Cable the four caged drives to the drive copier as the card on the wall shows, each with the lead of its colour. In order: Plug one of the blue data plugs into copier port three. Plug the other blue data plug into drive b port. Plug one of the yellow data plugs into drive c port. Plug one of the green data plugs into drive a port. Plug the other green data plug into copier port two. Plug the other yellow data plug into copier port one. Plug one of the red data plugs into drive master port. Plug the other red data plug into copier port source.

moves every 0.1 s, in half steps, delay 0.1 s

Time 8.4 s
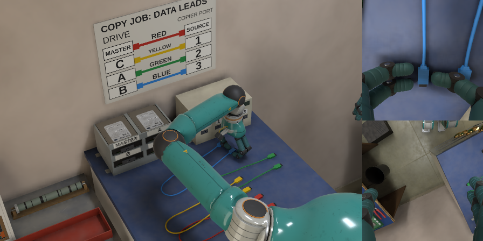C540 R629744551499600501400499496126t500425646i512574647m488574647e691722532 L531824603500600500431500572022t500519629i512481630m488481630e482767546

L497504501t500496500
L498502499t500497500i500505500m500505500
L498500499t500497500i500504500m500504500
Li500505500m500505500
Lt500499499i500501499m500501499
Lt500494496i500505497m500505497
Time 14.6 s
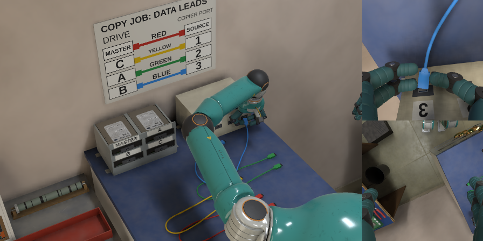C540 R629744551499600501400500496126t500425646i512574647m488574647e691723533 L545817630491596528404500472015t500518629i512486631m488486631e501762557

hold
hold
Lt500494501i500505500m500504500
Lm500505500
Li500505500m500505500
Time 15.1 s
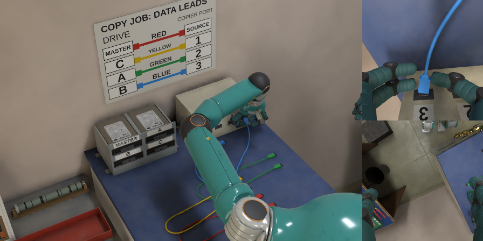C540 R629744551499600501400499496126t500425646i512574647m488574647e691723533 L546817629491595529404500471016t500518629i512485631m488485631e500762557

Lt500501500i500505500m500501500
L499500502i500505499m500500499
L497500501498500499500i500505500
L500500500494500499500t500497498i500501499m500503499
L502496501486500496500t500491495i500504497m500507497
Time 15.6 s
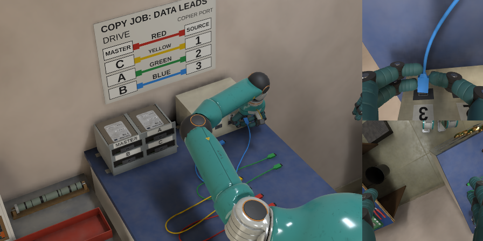C540 R629744551499600501400499496126t500425646i512574647m488574647e691723533 L545817629491595529404500471010t500516630i512492631m488487631e500762557

L507492504475500492500t500486492i500508494m500511494
L512488507467500490500t500486492i500510494m500512494
L509490508476500493500
L504494509t500487493
L499498513
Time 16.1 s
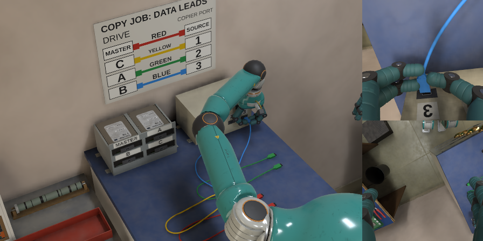C540 R629744551500600501400500496126t500425646i512574647m488574647e691723533 L547815629498600508404500470004t500513628i512494629m488490630e510764561

L498498520i500510495m500511494
L495498520
L493498519t500486492
L492498518m500511494
hold
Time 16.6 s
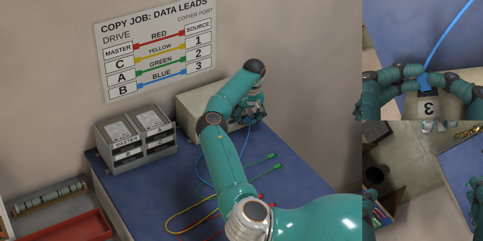C540 R629744550499600501400499496126t500425646i512574647m488574647e691723532 L547815630498600507404500471004t500513629i512494630m488491630e512764561

hold
L496500514500500500500
L498500508t500491494i500505496m500506496
L500500504t500501499i500494499m500497499
L498500503t500507502i500487501m500490501
Lt500508502i500487501m500489501
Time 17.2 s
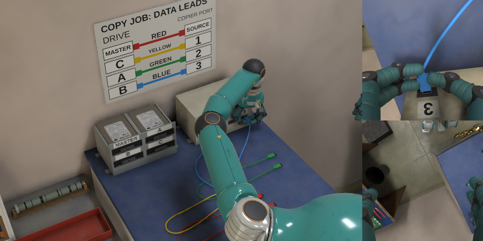C540 R629744551499600501400499496126t500425646i512574647m488574647e691723533 L547815630498600508404500470006t500514629i512492630m488490630e511764561

Lt500508502i500489501m500491501
Lt500503499i500495500m500496500
Li500499500m500499500
Lt500499499
hold
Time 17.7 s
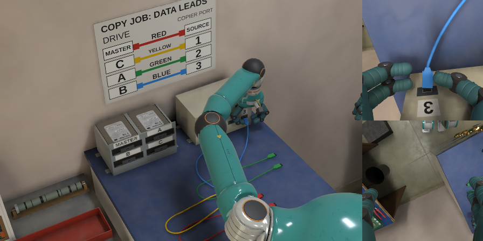C540 R629744551499600501400499496126t500425646i512574647m488574647e691723533 L547815630498600508404500471026t500522630i512479631m488480631e511764561

L498502499503500502500
L498506496521500508500
L494510494538500511500
L493510491541500510500
L497506494525502505500
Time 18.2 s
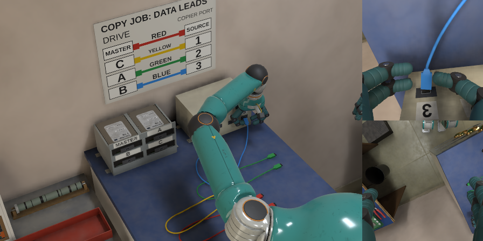C540 R629744551499600501400499496126t500425646i512574647m488574647e691723533 L546816630493597522404499471025t500521630i512480631m488480631e504763559

hold
L500502500500500500500
hold
L500500500
Lt500495500i500505500m500505500
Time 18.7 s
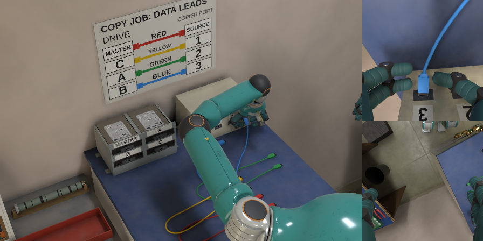C540 R629744551499600501400499496126t500425646i512574647m488574647e691723533 L545817629490594532404500471025t500521630i512480631m488480631e499762557

hold
Li500505500m500505500
Lt500497500i500505500m500505500
Lt500497500i500505500m500505500
Li500505500m500505500
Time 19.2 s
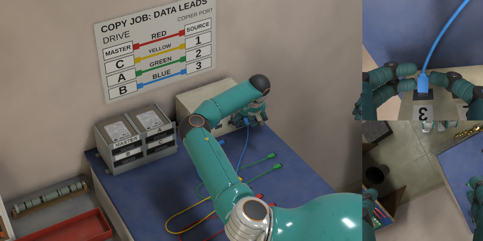C540 R629744551499600501400499496126t500425646i512574647m488574647e691723533 L545817629490594532404500471013t500516630i512486631m488486631e499762557

Lt500496500i500505500m500502500
Lt500502500i500505500m500500499
Lt500502499i500505500
Li500506500
Li500506500
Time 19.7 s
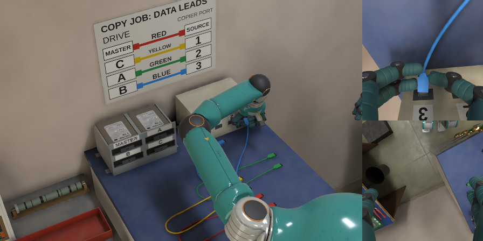C540 R629744551499600501400499496126t500425646i512574647m488574647e691723533 L545817629490594532404500471010t500516630i512493631m488487631e499762557

Li500506500
L500500500498500499500t500497500i500501499m500501500
L502498501492500498500t500491497i500505496m500506498
L503496502484500495500t500486493i500508493m500510495
L507490504470500492500t500484491i500512492m500512494
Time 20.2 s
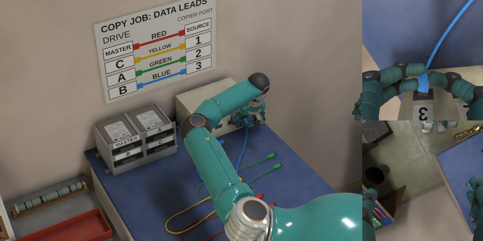C540 R629744551499600501400500496126t500425646i512574647m488574647e691723533 L546817629492596528404500471006t500515630i512496631m488488630e500762557

L510486506462500489500
L509490508473500491500
L504496509i500512492
L497498517t500486492
L493500524m500510495
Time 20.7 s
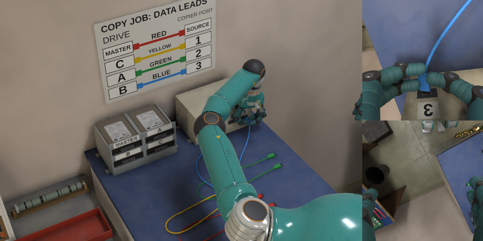C540 R629744551500600501400500496126t500425646i512574647m488574647e691723533 L547815629498600507404501471003t500513629i512496632m488490630e510764561

L492500525
L490502524i500513490m500511494
L489502523502500501500i500514490
hold
hold
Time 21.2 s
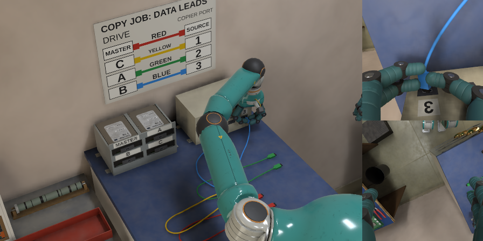C540 R629744550499600501400499496126t500425646i512574647m488574647e691723532 L547815630498600507404500471003t500512628i512495633m488490630e512764561

hold
hold
hold
L494502515
L498502508t500491495i500507493m500506496
L499504506t500501499i500494496m500497498
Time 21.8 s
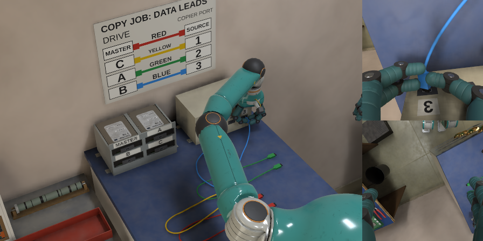C540 R629744550499600501400499496126t500425646i512574647m488574647e691723533 L547815630498600508404500471003t500512628i512495633m488490631e512764561

L498504503t500508501i500487497m500491500
Lt500509502i500486498m500489501
Lt500509502i500488500
Lt500504501i500494501m500496501
Lt500501500m500499500
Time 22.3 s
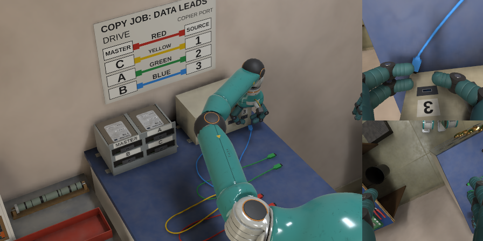C540 R629744551499600501400499496126t500425646i512574647m488574647e691723533 L547815630498600508404500471022t500520630i512481630m488481631e511764561

L501500498m500499500
L502502492497508501500
L504504481496520500500
L508504470492530498500t500501500
L510506464489536498500
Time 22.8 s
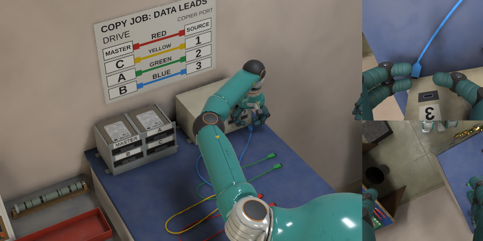C540 R629744551499600501400499496126t500425646i512574647m488574647e691723533 L547816627499600506402500481026t500522630i512479631m488479631e510764561

L508506470491534499500
L506504478494524499500
L503502488496512500500
hold
hold
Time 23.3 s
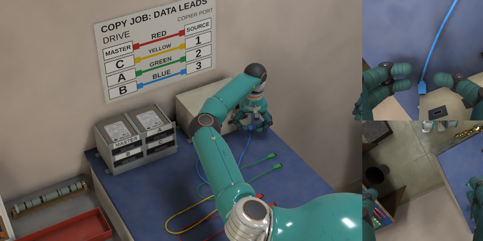C540 R629744551499600501400499496126t500425646i512574647m488574647e691723533 L549817621500600500400500502026t500522630i512479631m488479631e507765560

hold
L494500499500496500500t500498499i500501499m500501499
L488502497500492500500t500495498i500504498m500504498
L477504496500484500500t500498499i500502499m500502499
L467506492500480500500t500495498i500504498m500504498
L458508489500474500500t500492496i500507497m500507497
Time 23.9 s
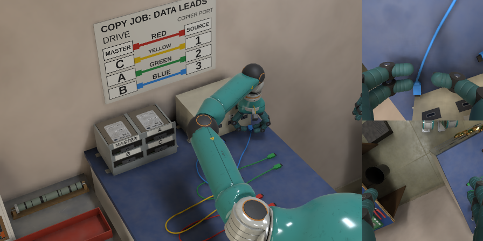C540 R629744551499600501400499496126t500425646i512574647m488574647e691723533 L546817621500600500400500496021t500519628i512481630m488481630e505765559

L450510487500468500500t500501501i500500501m500500501
L445510486500464500500t500499500i500502500m500502500
L443510487500464500500t500504504i500497503m500497503
L444512488500464500500t500502502
L450514487500468500500
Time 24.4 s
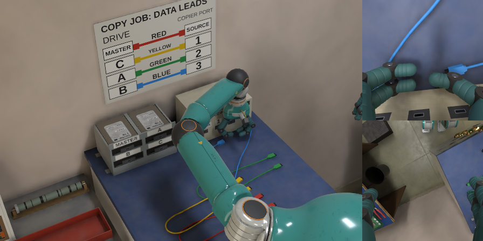C540 R629744551499600501400499496126t500425646i512574647m488574647e691723533 L533820617500600500406500467016t500517628i512484629m488484629e493765554

L459516490500474500500
L471516494500480500500
L486516496
L494516499
L498514499
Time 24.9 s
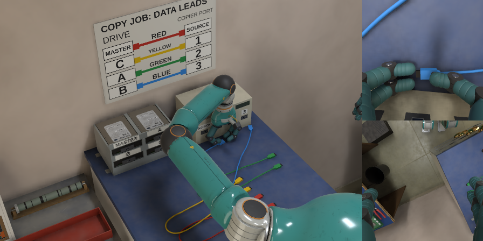C540 R629744551499600501400499496126t500425646i512574647m488574647e691723533 L524823615500600500415500448017t500517628i512483631m488483631e486766550

Lt500503503
L500512500t500504504
Lt500504505
Lt500500505i500504500m500505500
L500508500t500498504i500505500
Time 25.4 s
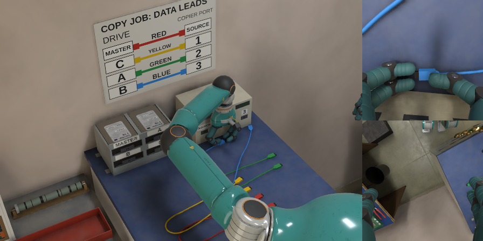C540 R629744551499600501400499496126t500425646i512574647m488574647e691723533 L523823615500600500415500447016t500516626i512483631m488483631e486767550

L500504500t500498503i500505500m500505500
L502504501i500505500m500505500
L503502502t500498502i500505500m500505500
Li500505500m500505500
L502502501t500497501i500505499m500501499
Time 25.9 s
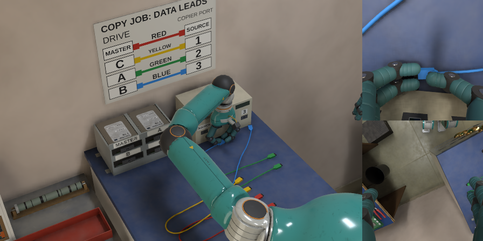C540 R629744551499600501400499496126t500425646i512574647m488574647e691723533 L523823615500600500415500447006t500513629i512490631m488489631e486766550

L502500501t500497501i500505500
Lt500497501
Lt500496501
Lt500496501
Lt500499499i500503498m500502499
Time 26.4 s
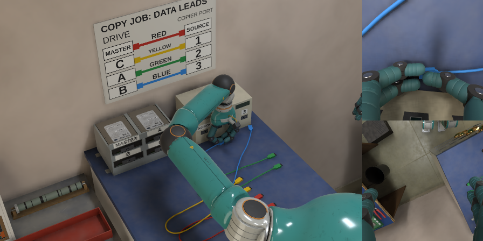C540 R629744551499600501400499496126t500425646i512574647m488574647e691723533 L523823615500600500415500448000t500508629i512495631m488490630e486766550

Lt500495496i500507496m500507497
Lt500490492i500510493m500511494
L500500500t500489492i500510493m500511494
Li500509495
Lt500492495i500508495m500506497
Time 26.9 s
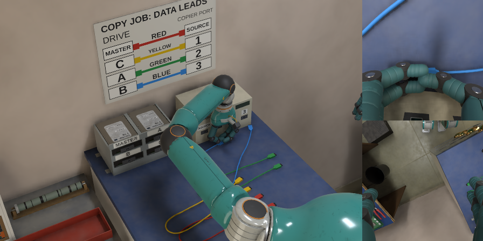C540 R629744551499600501400499496126t500425646i512574647m488574647e691723533 L524823615500600500415500448000t500503626i512499628m488497627e486766550

Lt500492495
hold
Lm500506497
L497492494t500492495
L492488486
L487490471
L480496458
L474500445
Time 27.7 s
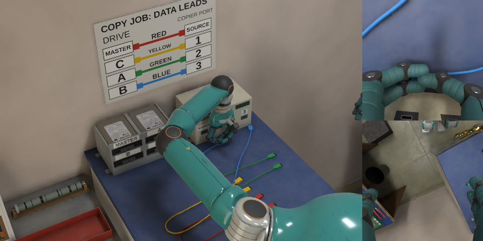C540 R629744551499600501400499496126t500425646i512574647m488574647e691723533 L522821610500600500415500448000t500503626i512499629m488497627e483765548

L470500441
L472500444
L477500452
L484504465
L488506477
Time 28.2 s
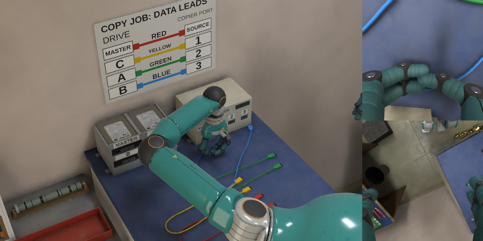C540 R629744551499600501400499496126t500425646i512574647m488574647e691723533 L515821596500600501415500448000t500503626i512499629m488497628e472764536

L495506488
hold
L500500500
hold
Lm500506497
Lt500498498i500501498m500500499
Lt500510502i500490501m500490502
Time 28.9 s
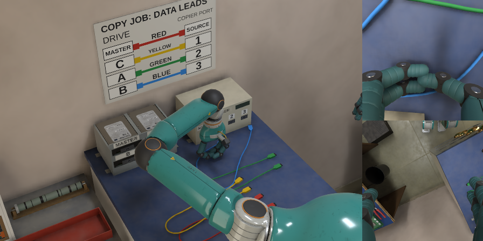C540 R629744551499600501400499496126t500425646i512574647m488574647e691723533 L514822594500600500415500448000t500503626i512499629m488497628e470763534

Lt500515503i500481502m500487502
Lt500516503i500483502m500488502
Lt500513502i500487502m500488502
Li500494500
hold
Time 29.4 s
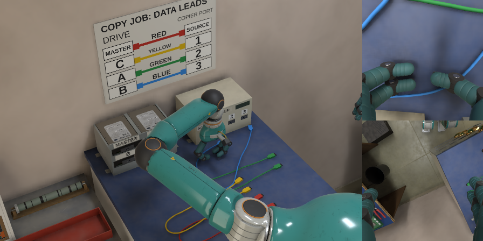C540 R629744551499600501400499496126t500425646i512574647m488574647e691723533 L514822594500600500415500448022t500520629i512480631m488482630e470763534

Lt500501500m500498500
hold
L500498500
L500488500
L500476500500502500500
L498474499500518500500
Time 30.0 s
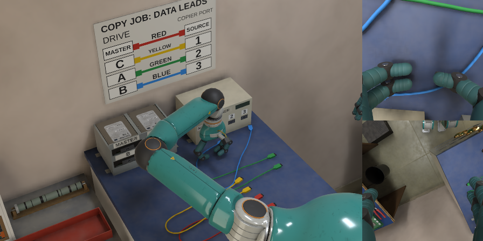C540 R629744551499600501400500496126t500425646i512574647m488574647e691723533 L514820594500600500415500448026t500522629i512479630m488479631e470763534

L498478499500536500500
L498486499500550500500
L498492499500560500500
L498498496500568500500
L499500497500572500500e499496497
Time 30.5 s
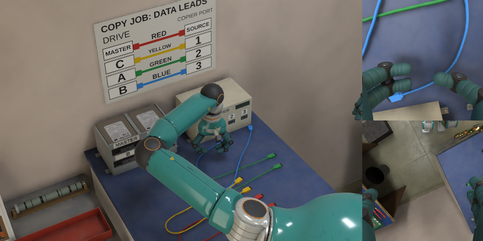C540 R629744551499600501400499496126t500425646i512574647m488574647e691723533 L513816594500600500401500487026t500522629i512479630m488479631e470762533

L499500497500574500500
L499500497500574500500
L498502496499570502500
L498504496499564502500
L499502497500556500500
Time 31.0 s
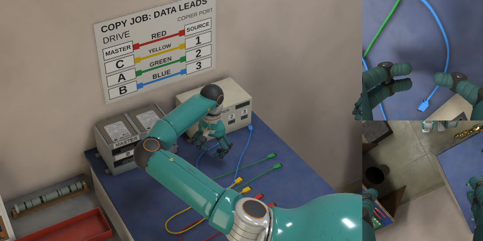C540 R629744551499600501400499496126t500425646i512574647m488574647e691723533 L513816593500600500411500546026t500522629i512479630m488479631e469763533

L499502497498546499500
L499502497498532499500
L500500500500522500500
hold
hold
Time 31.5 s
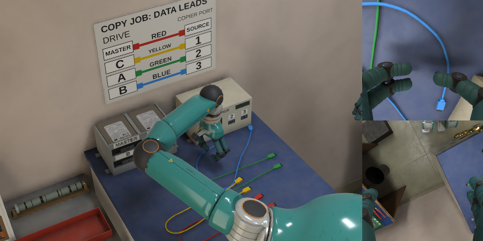C540 R629744551499600501400499496126t500425646i512574647m488574647e691723533 L513816592500600500435500576026t500522629i512479630m488479631e469763532

L500500500500500500500
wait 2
L489500507500502500500
L476500514500506500500
L461500523500508500500
L455500529500510500500
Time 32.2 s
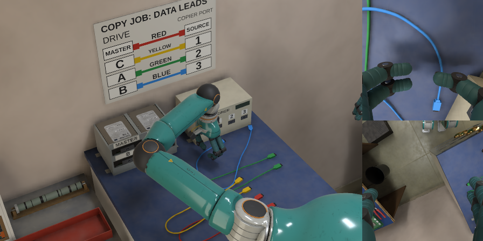C540 R629744551499600501400499496126t500425646i512574647m488574647e691723533 L509816594500600500438500578026t500522629i512479630m488479631e469764532

L460500525500510500500
L471502518500508500500
L485502510
L496500502
hold
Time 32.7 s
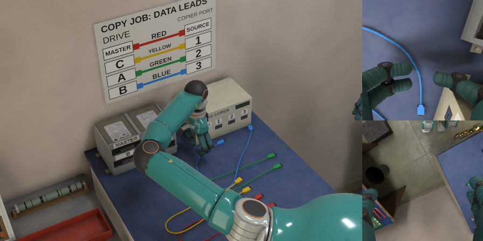C540 R629744551499600501400499496126t500425646i512574647m488574647e691723533 L502817599500600500443500582026t500522629i512479630m488479631e469765533

hold
L501504498500490500500t500496500i500504500m500503500
L504508498500480500500t500496499i500502499m500502499
L508514495500466500500t500497500i500503500m500503500e499496497
L509518493502456501500t500498499i500502499m500502499
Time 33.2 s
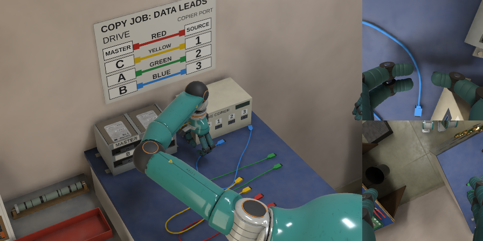C540 R629744551499600501400499496126t500425646i512574647m488574647e691723533 L502818599500600500435500576021t500519629i512481630m488481630e468765532

L509524493502454501500t500495497i500505498m500505498
L509530493500458500500t500500499i500501500m500501500
L506526497500474500500t500498499i500503500m500503500
L501520498t500503503i500498502m500498502
Lt500502502m500499501
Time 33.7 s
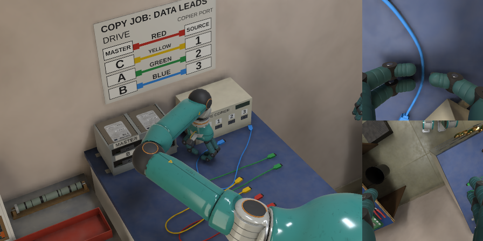C540 R629744551499600501400500496126t500425646i512574647m488574647e691723533 L504824597499600500414499551016t500517628i512484629m488484630e468766532

L500504500
Lm500498501
hold
Lt500496501i500503501m500503501
L500502500t500495501i500504501m500504501
Lt500495500
L500502500t500496500i500505500m500505500
Lt500497500i500505500m500505500
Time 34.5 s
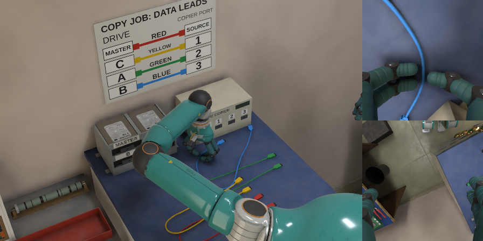C540 R629744551499600501400499496126t500425646i512574647m488574647e691723533 L504824597500600500414499550010t500514630i512486631m488487631e468766532

L500500500t500497500i500505500m500505500
Lt500497500i500505500m500505500
Lt500496500i500505500m500505500
Lt500496500i500504500m500504500
Lt500496500i500505500m500505500
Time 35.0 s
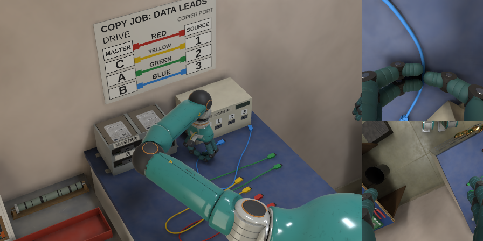C540 R629744551499600501400499496126t500425646i512574647m488574647e691723533 L504824597499600500414499550000t500509630i512493631m488493631e468766532

Lt500495500i500505500m500505500
Lt500499499i500503499m500503499
Lt500494495i500505496m500506496
Lt500488491i500509493m500510493
Lt500484489i500512492m500513492
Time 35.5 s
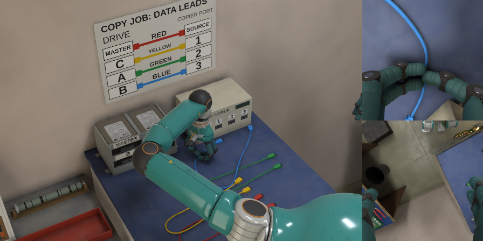C540 R629744551499600501400499496126t500425646i512574647m488574647e691723533 L504824597500600500414499550000t500508631i512496631m488495632e468766532

L498500499
L495494492
L490490485
L483490469
L474494454i500512492
